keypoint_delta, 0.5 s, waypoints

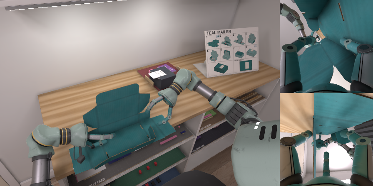R 70 588 586, -67 54 -52, 36 -38 -85, 85, tips 0 -51 146, 44 25 146, -44 25 146. L -121 593 484, 85 34 41, -28 94 -20, 84, tips 0 49 146, 44 -25 146, -44 -25 146. Base. Camera 650, 2 62 79, 100 -3 0

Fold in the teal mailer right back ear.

R502497471511510481468442502t500499500i500500500m500500500 L501506500499509497503491503t500515500i500500500m501500500 B500500500
